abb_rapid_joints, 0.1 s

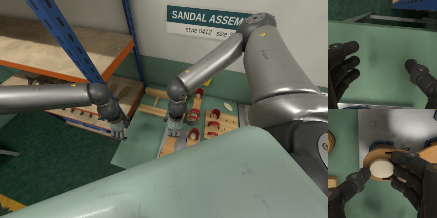R joints 100 33 -123 136 -64 -11 33, 317 -152 103, -4 0 -100, -90 43 4, 32, tips 0 -26 145, 23 21 147, 0 24 146, -23 19 146. L joints 93 28 -113 118 -70 -8 -37, 413 114 97, 0 1 -100, 82 -57 0, 65, tips 0 42 145, 23 -41 146, 0 -41 147, -23 -41 147. Torso joints 829. Base. Head -19 58. Camera 120 -23 701, 50 -17 -85, -33 -94 0
T_ROB_R: MoveAbsJ [99.8,32.7,-123.3,136.1,-63.6,-11.4,33.0], vmax, fine, tool0;
T_ROB_R: g_MoveTo 31.7;
T_ROB_R: Set_thumb [0.0,-25.8,144.7];
T_ROB_R: Set_index [23.0,21.0,146.6];
T_ROB_R: Set_middle [0.0,23.6,146.5];
T_ROB_R: Set_ring [-23.0,19.4,145.9];
T_ROB_L: MoveAbsJ [93.1,28.0,-112.9,117.9,-70.2,-7.8,-36.6], vmax, fine, tool0;
T_ROB_L: g_MoveTo 65.2;
T_ROB_L: Set_thumb [0.0,42.4,145.1];
T_ROB_L: Set_index [23.0,-40.6,146.2];
T_ROB_L: Set_middle [0.0,-40.6,146.7];
T_ROB_L: Set_ring [-23.0,-41.3,146.7];
Set_torso [829.4];
Set_base [0.0,0.0,0.0];
Set_head [-19.2,58.0];

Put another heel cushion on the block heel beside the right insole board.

T_ROB_R: MoveAbsJ [99.6,32.6,-123.3,136.1,-63.5,-11.5,33.0], vmax, fine, tool0;
T_ROB_R: g_MoveTo 17.1;
T_ROB_R: Set_thumb [0.0,-23.6,144.2];
T_ROB_R: Set_index [23.0,21.3,146.7];
T_ROB_R: Set_middle [0.0,21.3,146.3];
T_ROB_R: Set_ring [-23.0,19.9,146.3];
T_ROB_L: g_MoveTo 65.8;
T_ROB_L: Set_thumb [0.0,43.0,145.1];
T_ROB_L: Set_index [23.0,-40.9,146.2];
T_ROB_L: Set_middle [0.0,-40.9,146.7];
